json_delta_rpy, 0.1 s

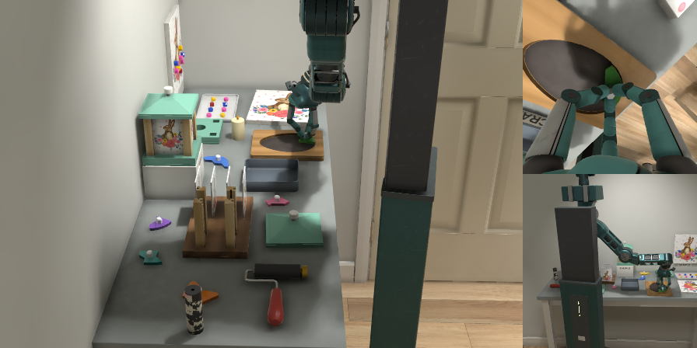R 203 -469 40, -1 1 -100, -97 -25 1, 8, tips 0 -10 151, 11 6 152, -12 7 152. Base. Camera -138 1463 974, 21 -85 -48, -97 -23 -1

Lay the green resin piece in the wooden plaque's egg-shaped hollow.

{"arm": {"position": {"x": -0.1, "y": -0.4, "z": -2.1}, "grip": 0.00}}
